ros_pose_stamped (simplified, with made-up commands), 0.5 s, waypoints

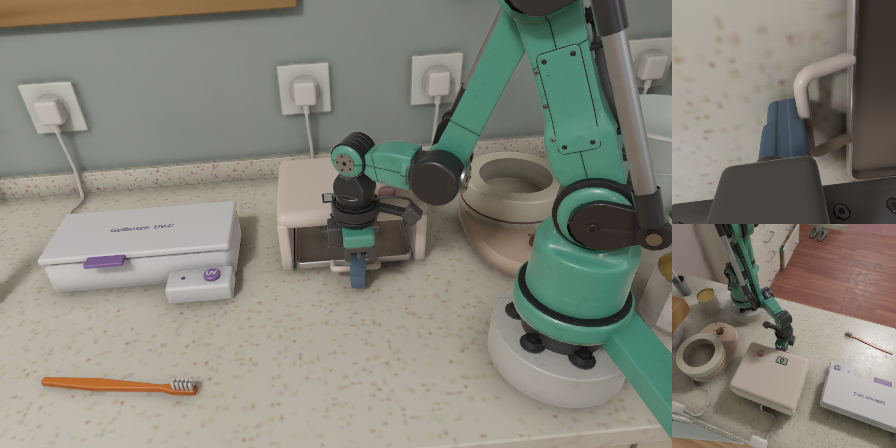R 197 -149 19, 0 0 -100, -7 -100 0, 0. Camera 273 343 461, -9 -81 -58, -99 14 -5
pose: {position: {x: 0.1974, y: -0.1486, z: 0.0193}, orientation: {x: -0.999, y: 0.037, z: -0.001, w: 0.002}}
gripper: {position: 0.0000}

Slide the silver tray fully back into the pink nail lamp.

pose: {position: {x: 0.1979, y: -0.1419, z: 0.0289}, orientation: {x: -0.999, y: 0.038, z: -0.001, w: 0.000}}
